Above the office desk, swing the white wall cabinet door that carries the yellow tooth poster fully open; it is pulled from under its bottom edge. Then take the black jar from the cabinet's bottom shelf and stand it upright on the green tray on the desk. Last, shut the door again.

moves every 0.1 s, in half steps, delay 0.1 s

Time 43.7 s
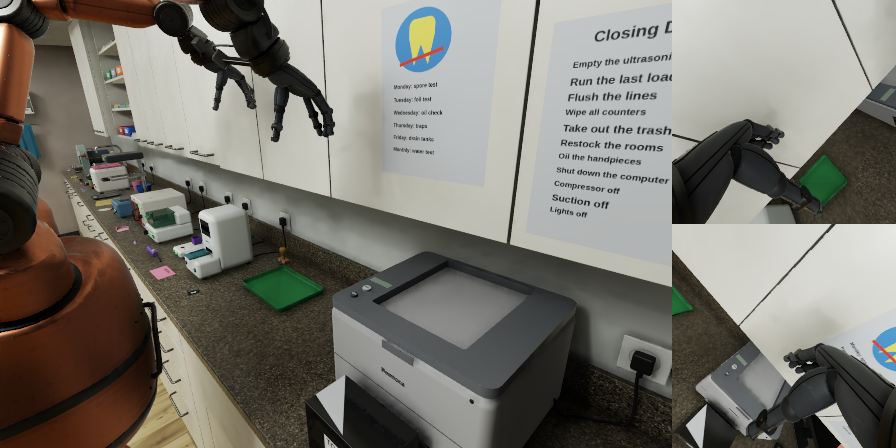C519 R485512411501600500575499566081t513490603i518589604m503590605r489590602e412450342 L438501483500600500424500434081t513510603i518411604m503411605r489410602e343449450

hold
R500502500 L500502500
R500512500e500512500 L500512500e500512500
R500524500e500526500 L500524500e500526500
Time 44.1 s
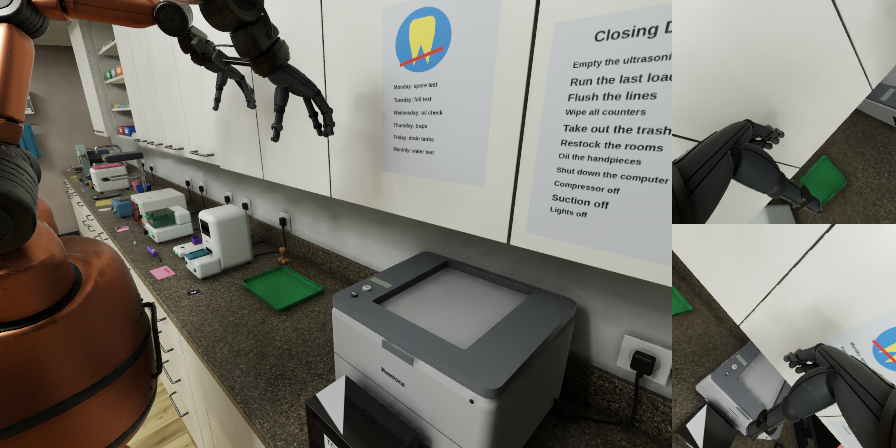C519 R485513411501600500575499566081t513490603i518589604m503590605r489590602e412450342 L438501483500600500424500435081t513510603i518411604m503411605r489410602e343449450

R498534500e500536500 L500534500e500536500
R500542500e500540500 L500542500e500540500
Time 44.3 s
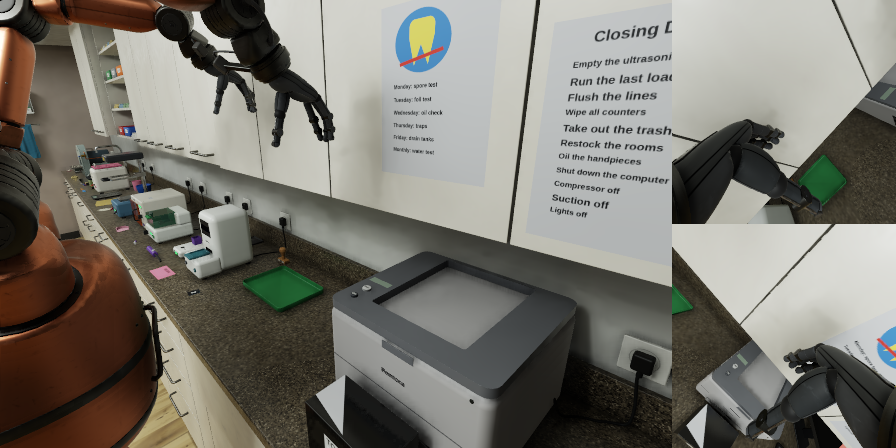C519 R485515411501600500575499566081t513490603i518589604m503590605r489590602e412452343 L438504483500600500424500434081t513510603i518411604m503411605r489410602e343452450

R500550498e502542500 L498550498e500542500
R500550498e502542500 L498548498e500542500
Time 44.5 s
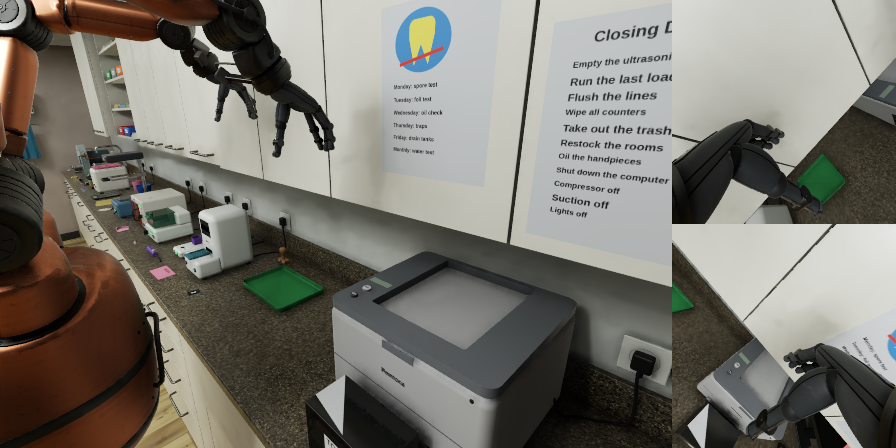C519 R485520411501600500575499566081t513490603i518589604m503590605r489590602e412457343 L438509483500600500424500434081t513510603i518411604m503411605r489410602e343457450

R498542500e500540500 L500542500e500540500
R500538500e500540500 L500540500e500540500
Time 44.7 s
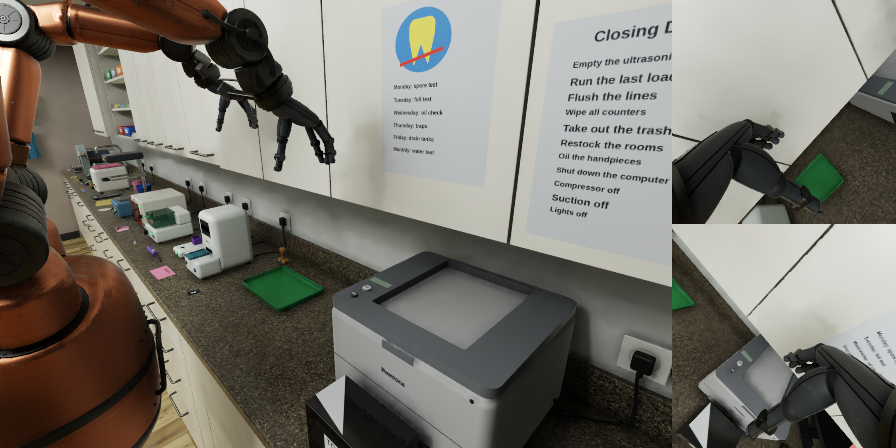C519 R485526411500600500575499566081t513490603i518589604m503590605r489590602e412461343 L438515483500600500424500434081t513510603i518411604m503411605r489410602e343461450

R500538500e500540500 L500540500e500540500
R500538500e500540500 L500538500e500540500
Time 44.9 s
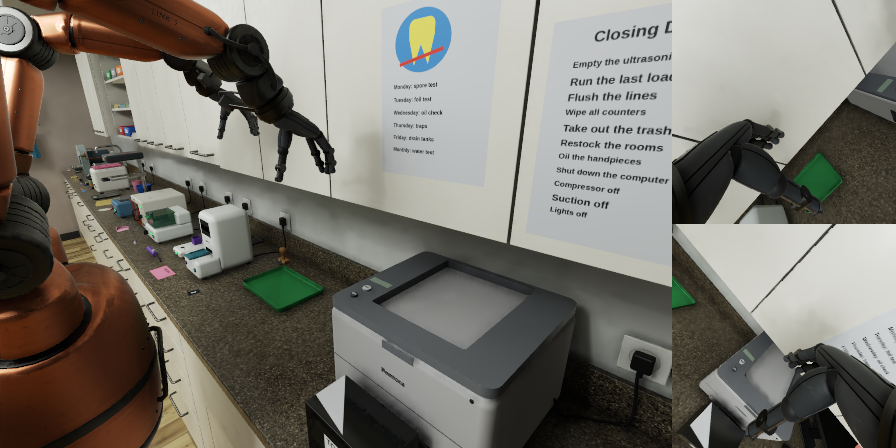C519 R485531411501600500575499566081t513490603i518589604m503590605r489590602e412466343 L438519483500600500424500434081t513510603i518411604m503411605r489410602e343466450

R500538500e500540500 L500536500e500540500
R500538500e500540500 L498538500e500540500
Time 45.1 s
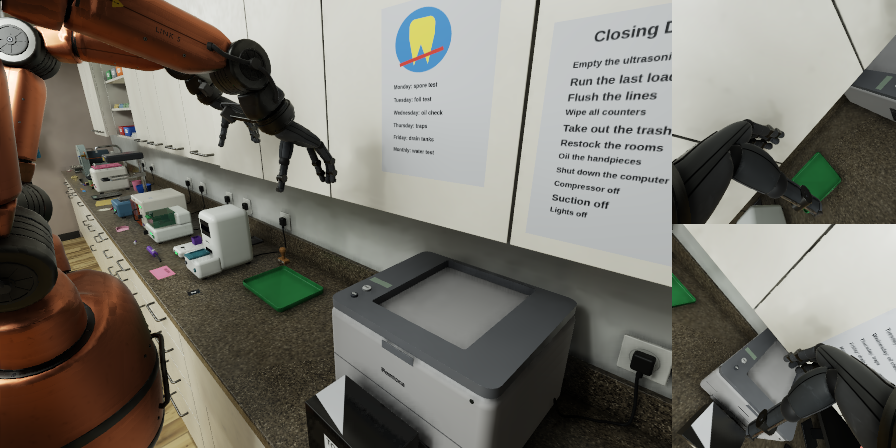C519 R485535411500600500575499566081t513490603i518589604m503590605r489590602e413470343 L438524483500600500424500434081t513510603i518411604m503411605r489410602e343470450

R498540500e500540500 L498540500e500540500
R498538500e498540500 L500538498e500540500
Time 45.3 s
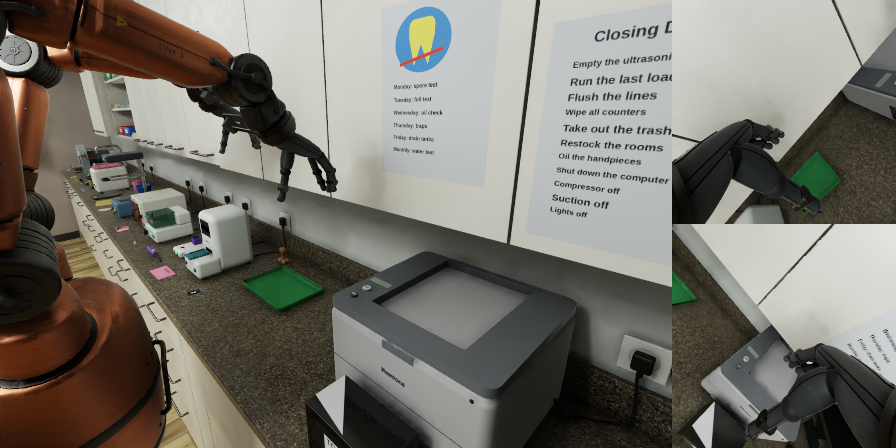C519 R485539411501600500575499566081t513490603i518589604m503590605r489590602e413475343 L438528483500600500424500434081t513510603i518411604m503411605r489410602e343475450

R500538500e500540500 L500540498e500540500
R500538498e500540500 L500538500e500540500
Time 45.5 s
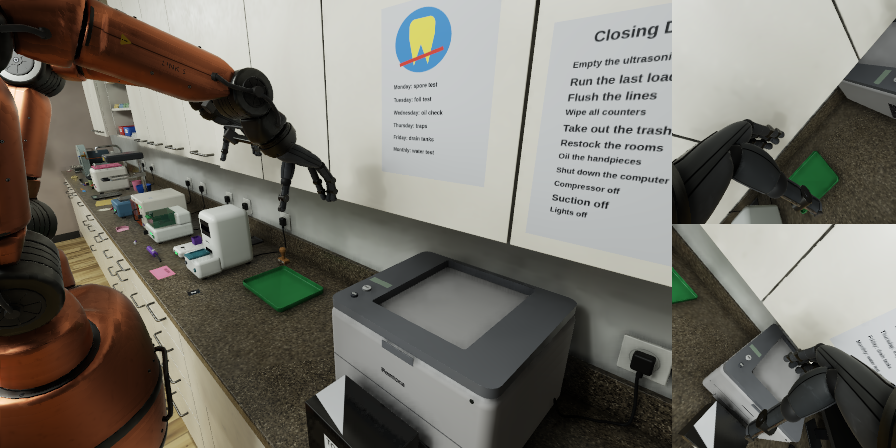C519 R485544411501600500575499566081t513490603i518589604m503590605r489590602e412479343 L438532483500600500424500434081t513510603i518411604m503411605r489410602e343479450

R500538500e500540500 L500538500e500540500
R500538500e500540500 L500538500e500540500
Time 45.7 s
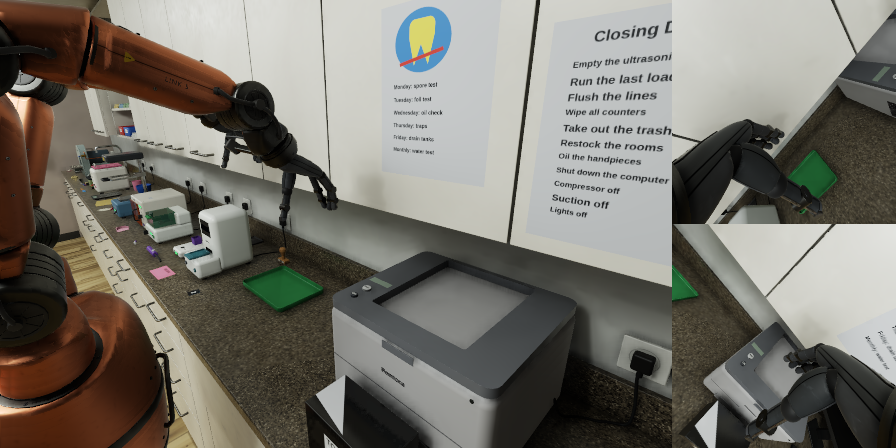C519 R485548411501600500575499566081t513490603i518589604m503590605r489590602e412484343 L438537483500600500424500434081t513510603i518411604m503411605r489410602e343484450

R500536500e500540500 L498536500e500540500
R500528498e498540498 L498528500e498540500
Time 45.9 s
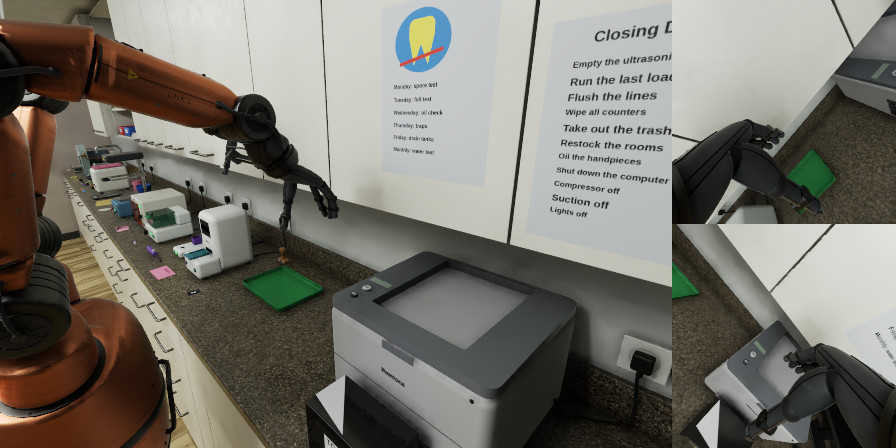C519 R485554411500600500575499566081t513490603i518589604m503590605r489590602e412491343 L438542483500600500424500434081t513510603i518411604m503411605r489410602e343490450

R498518498e498528498 L500518500e500528500
hold
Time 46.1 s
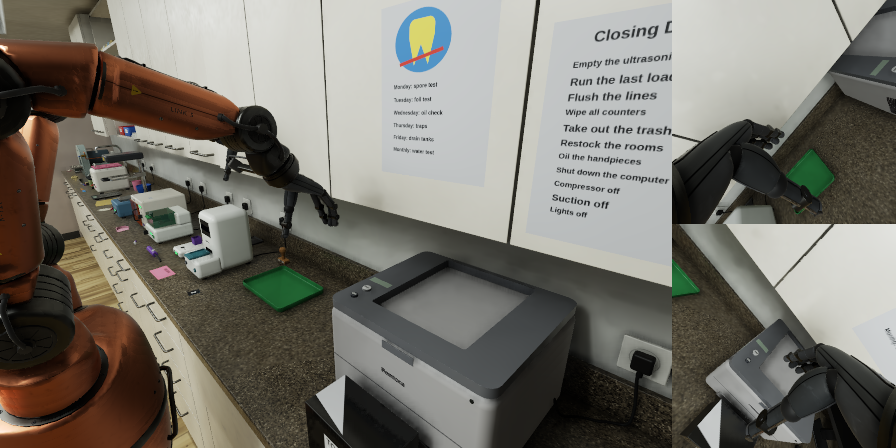C519 R485556411501600500575499566081t513490603i518589604m503590605r489590602e412493342 L438545483500600500424500435081t513510603i518411604m503411605r489410602e343493450

R500500500
hold
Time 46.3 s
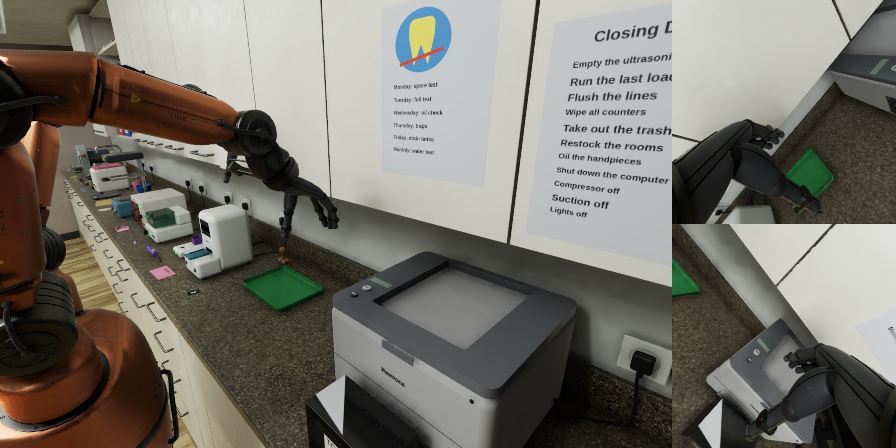C519 R485557411501600500575499566081t513490603i518589604m503590605r489590602e412494342 L438545483500600500424500434081t513510603i518411604m503411605r489410602e343494450

hold
hold
